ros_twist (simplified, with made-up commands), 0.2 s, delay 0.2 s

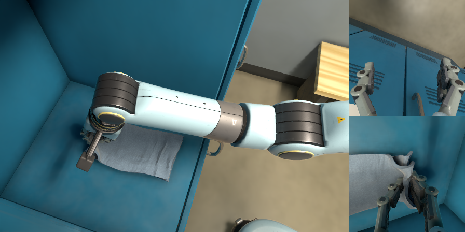R 689 -362 1041, 33 -11 -94, 90 -27 35, 8. L 501 241 879, 0 0 -100, 0 100 0, 104. Camera 540 -108 1636, -5 -46 -89, -100 4 3

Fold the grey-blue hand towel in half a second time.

right_twist: {linear: {x: -0.060, y: 0.013, z: 0.046}, angular: {x: -0.18, y: -0.51, z: -0.07}}
right_gripper: {position: 0.004}
left_twist: {linear: {x: 0.000, y: 0.000, z: 0.000}, angular: {x: 0.00, y: 0.00, z: 0.00}}
left_gripper: {position: 0.104}
